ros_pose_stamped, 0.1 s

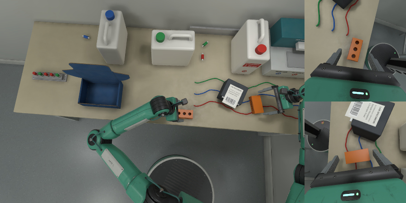R 732 -60 907, -28 42 -86, 84 54 -1, 110. L 485 310 910, 25 -48 -84, -87 -49 2, 85. Base. Camera 297 360 1883, 17 11 -98, 46 -89 -2
right_pose: {position: {x: 0.7316, y: -0.0601, z: 0.9071}, orientation: {x: -0.462, y: -0.847, z: -0.122, w: 0.233}}
right_gripper: {position: 0.1100}
left_pose: {position: {x: 0.4848, y: 0.3095, z: 0.9101}, orientation: {x: 0.829, y: -0.481, z: 0.240, w: 0.153}}
left_gripper: {position: 0.0850}
base: {forward: 0.0000, left: 0.0000, turn_left: 0.000}

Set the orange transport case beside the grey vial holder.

right_pose: {position: {x: 0.7317, y: -0.0604, z: 0.9070}, orientation: {x: -0.463, y: -0.847, z: -0.121, w: 0.230}}
left_pose: {position: {x: 0.4949, y: 0.2919, z: 0.9071}, orientation: {x: 0.812, y: -0.516, z: 0.225, w: 0.152}}
base: {forward: 0.0001, left: 0.0000, turn_left: 0.000}
